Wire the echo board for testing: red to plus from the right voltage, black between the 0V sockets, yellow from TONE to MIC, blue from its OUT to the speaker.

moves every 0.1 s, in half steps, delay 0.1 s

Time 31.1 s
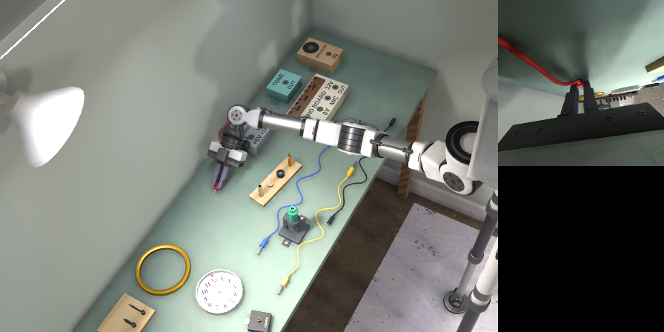C554 R435915531464565433588500453011e540872540

R500500500
R501484502502500499500
R508458504508500497500
R518436512517500496500
R539434527528500495500e539486548
R555448539538498495500e552486556
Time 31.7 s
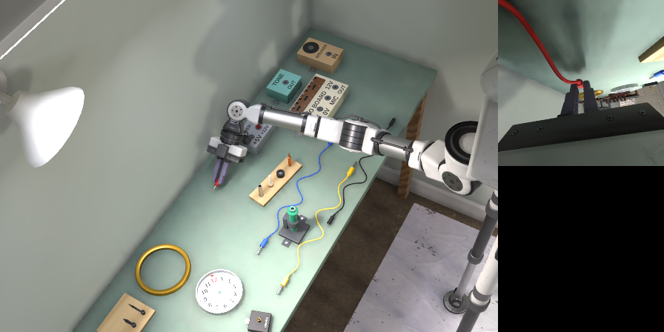C554 R437906533465571439588502453011e545871546

R565462547545496495500
R567468546549494497500
R570474546549492497500
R570478546548490498500
R571482548548488498500e553482541
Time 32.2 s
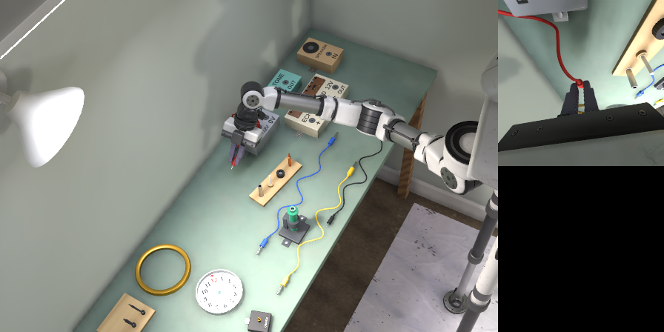C554 R453897544469590470590517461011e559868558

R569486549548486498500e554480538
R571488548548484495500e554478535
R570490546545482495500e554480531
R571492548545482495500e558480530
R571494548545480495500
